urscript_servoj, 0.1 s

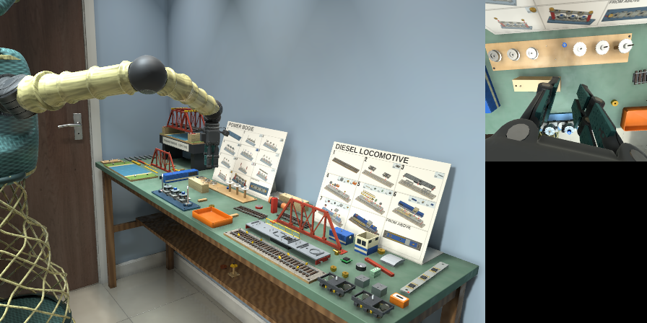R joints 128 72 37 99 99 73 -124, 673 -577 143, -1 1 -100, -57 -82 0, 34. Torso joints 676. Base. Camera -558 -1681 529, 78 59 -22, 61 -79 3
servoj([2.2352, 1.2517, 0.6482, 1.7320, 1.7346, 1.2697, -2.1722])
rq_move(178)
set_torso([0.676])
set_base([0.000, 0.000, 0.0000])

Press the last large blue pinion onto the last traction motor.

servoj([2.1465, 1.1426, 0.6757, 1.5722, 1.8172, 1.2169, -2.1309])
set_base([0.000, 0.000, 0.0002])
